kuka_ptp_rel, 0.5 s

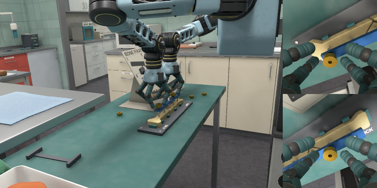R joints 69 40 -94 121 -113 84 24, 348 -97 940, 0 0 -100, -51 -86 0, 37, tips 19 -26 111, 19 26 111, -19 25 131, -19 -26 131. L joints 93 26 -116 116 -99 66 -27, 349 54 940, -1 0 -100, -48 -88 0, 36, tips 19 26 110, 19 -26 110, -19 -26 131, -19 26 131. Torso joints 800. Base. Camera -36 846 1239, 47 -84 -29, -88 -48 -5

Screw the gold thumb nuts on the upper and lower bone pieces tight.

R: PTP_REL {A1 5.86, A2 -4.27, A3 -6.00, A4 -1.19, A5 2.73, A6 -3.78, A7 -56.11}
R: GRIP(36.8)
L: PTP_REL {A1 -2.05, A2 4.91, A3 1.43, A4 3.26, A5 -2.98, A6 2.11, A7 58.90}
